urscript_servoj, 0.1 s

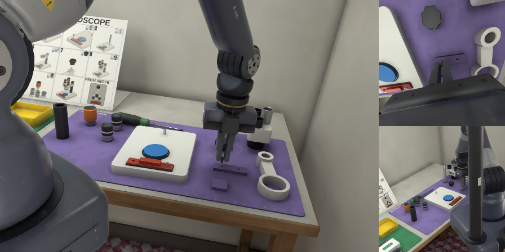R joints 12 55 88 0 37 -45, 508 -97 822, 0 0 -100, 53 -85 0, 8. Torso joints 547. Base. Camera -58 -331 1177, 78 46 -43, 54 -84 9
servoj([0.2137, 0.9643, 1.5396, 0.0039, 0.6397, -0.7806])
rq_move(237)
set_torso([0.547])
set_base([0.000, 0.000, 0.0000])

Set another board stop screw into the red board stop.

servoj([0.1699, 0.8757, 1.6387, 0.0060, 0.6296, -0.3755])
rq_move(255)
